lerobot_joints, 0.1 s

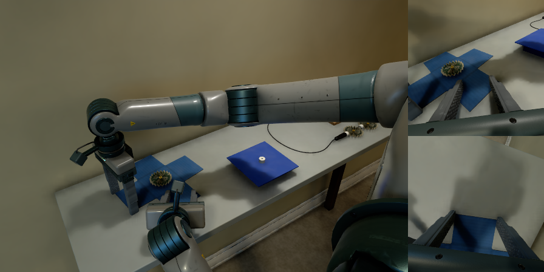R joints 68 3 -69 67 -118 97 -22, 676 42 12, 0 0 -100, 98 -18 0, 92. L joints 3 -5 -16 121 -150 71 -32, 556 -56 18, 56 -69 -45, -78 -63 0, 58. Torso joints 679. Base. Camera 109 374 640, 52 -63 -57, -78 -62 -3
{"right_j1.pos": 67.7, "right_j2.pos": 2.6, "right_j3.pos": -69.4, "right_j4.pos": 66.6, "right_j5.pos": -118.4, "right_j6.pos": 97.5, "right_j7.pos": -21.6, "right_grip.pos": 72, "left_j1.pos": 2.9, "left_j2.pos": -5.1, "left_j3.pos": -15.8, "left_j4.pos": 120.6, "left_j5.pos": -149.9, "left_j6.pos": 71.0, "left_j7.pos": -32.2, "left_grip.pos": 45, "t1.pos": 679.2, "forward.pos": 0.0, "left.pos": 0.0, "turn_left.pos": 0.0}

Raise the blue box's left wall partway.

{"right_j1.pos": 68.0, "right_j2.pos": 3.0, "right_j3.pos": -69.2, "right_j4.pos": 67.5, "right_j5.pos": -118.2, "right_j6.pos": 97.7, "right_j7.pos": -21.2, "right_grip.pos": 69, "left_j1.pos": 3.0, "left_j2.pos": -5.1, "left_j3.pos": -16.0, "left_j4.pos": 120.1, "left_j5.pos": -150.6, "left_j6.pos": 71.6, "left_j7.pos": -32.0, "left_grip.pos": 45, "t1.pos": 678.5, "forward.pos": 0.0, "left.pos": -0.2, "turn_left.pos": 0.0}
